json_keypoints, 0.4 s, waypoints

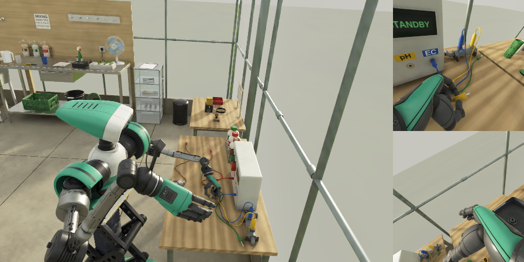R 522 -287 583, 27 78 -57, 89 -43 -17, 96, tips 15 -12 123, 21 106 124, 4 106 125, -13 107 122, -28 104 102. L 451 316 51, -13 -65 -75, -99 0 16, 1, tips 18 -36 105, 19 -58 107, 7 -45 62, -10 -43 56, -22 -41 51. Base. Camera 679 -891 1111, -24 86 -45, 96 29 5
{"right": {"points": [489.3, -380.2, 650.8, 470.3, -261.8, 592.5, 573.4, -311.6, 573.3], "thumb": [14.9, -12.0, 123.1], "index": [21.1, 105.6, 124.2], "middle": [3.9, 106.3, 125.3], "ring": [-12.5, 106.7, 121.6], "little": [-28.1, 104.4, 102.2]}, "left": {"points": [466.0, 394.0, 140.7, 440.5, 315.9, 52.6, 461.1, 315.8, 49.1], "thumb": [17.8, -35.7, 105.3], "index": [18.6, -58.1, 107.2], "middle": [6.6, -45.3, 62.3], "ring": [-10.1, -43.2, 55.8], "little": [-21.9, -41.5, 50.6]}, "base": [0.0, 0.0, 0.000]}

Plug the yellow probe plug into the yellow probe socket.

{"right": {"points": [489.0, -380.2, 650.7, 470.3, -261.8, 592.3, 573.3, -311.7, 573.4]}, "left": {"points": [453.8, 434.8, 140.7, 465.7, 347.5, 58.6, 481.6, 357.9, 52.3], "thumb": [22.1, -64.1, 83.8], "index": [25.4, -29.1, 83.1], "middle": [6.6, -44.9, 62.5], "ring": [-10.4, -42.7, 56.1], "little": [-21.5, -41.5, 50.6]}, "base": [-0.1, 0.0, 0.000]}
